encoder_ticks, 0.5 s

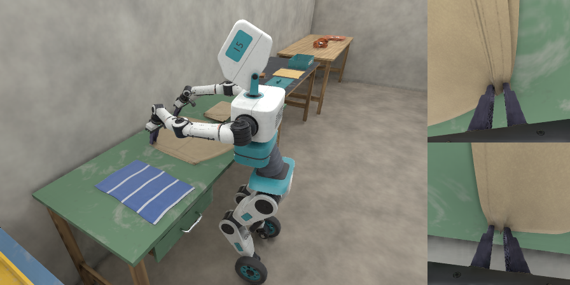R joints 82 26 -88 38 -107 53 -154, 766 -334 819, 53 -8 -84, 14 99 0, 19. L joints 81 1 -81 37 -113 71 -150, 697 51 818, 34 -5 -94, 14 99 0, 19. Torso joints 292. Base. Camera -265 1187 1681, 36 -77 -52, -91 -41 -2
2976,2344,1042,2485,829,2648,298,19,2972,2055,1130,2474,767,2856,342,19,292,0,0,2048

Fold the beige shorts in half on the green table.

2971,2322,1045,2453,838,2648,284,4,2970,2037,1128,2449,768,2851,337,5,291,0,0,2048
